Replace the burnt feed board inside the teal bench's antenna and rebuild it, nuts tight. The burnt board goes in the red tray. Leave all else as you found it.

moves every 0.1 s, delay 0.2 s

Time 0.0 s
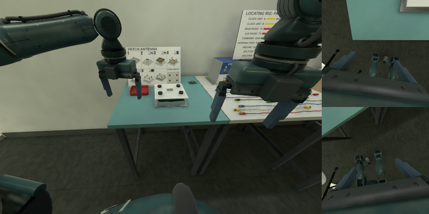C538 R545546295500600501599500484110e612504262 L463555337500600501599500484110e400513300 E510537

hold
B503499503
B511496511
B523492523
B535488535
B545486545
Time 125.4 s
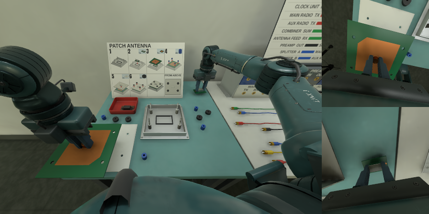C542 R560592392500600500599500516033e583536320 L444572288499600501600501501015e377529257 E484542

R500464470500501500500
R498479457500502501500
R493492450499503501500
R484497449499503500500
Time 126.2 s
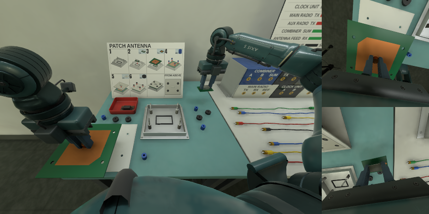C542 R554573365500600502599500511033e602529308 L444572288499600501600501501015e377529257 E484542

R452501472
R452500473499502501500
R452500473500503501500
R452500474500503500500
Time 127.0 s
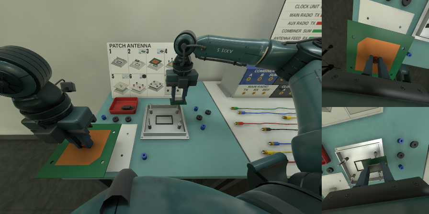C542 R515573340500600501600500504033e586524317 L444572288499600501600501501015e377529257 E484542

R486524493
R495522497
R499514499500500500500
R501508500
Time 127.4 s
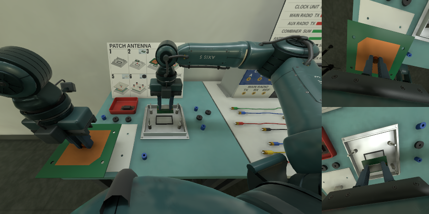C542 R503580333500600501600500501033e577525321 L444573288499600501600501501015e377529257 E484542

R500503500
R500502500
hold
hold
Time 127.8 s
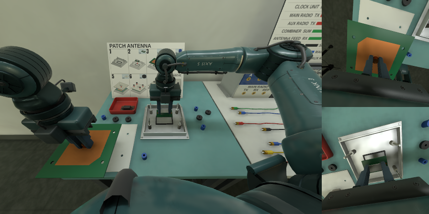C542 R503584333500600501600500501033e577526322 L444572288499600501600501501015e377529257 E484542

hold
R500505500
R500512499
R500517499
R500517499
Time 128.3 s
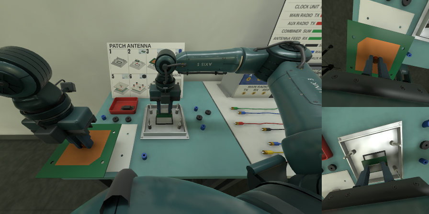C542 R503585333500600501600500501033e577527322 L444572288499600501600501501015e377529257 E484542

R500514500
R500511500
R500508500500501500500
R500506500
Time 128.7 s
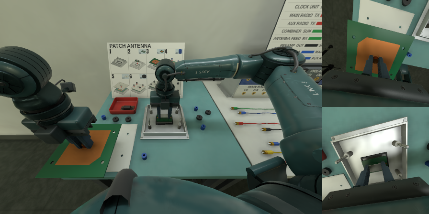C542 R502592333500600501600500501033e577530322 L444572288499600501600501501015e377529257 E484542

R500504500
R500503500
hold
hold
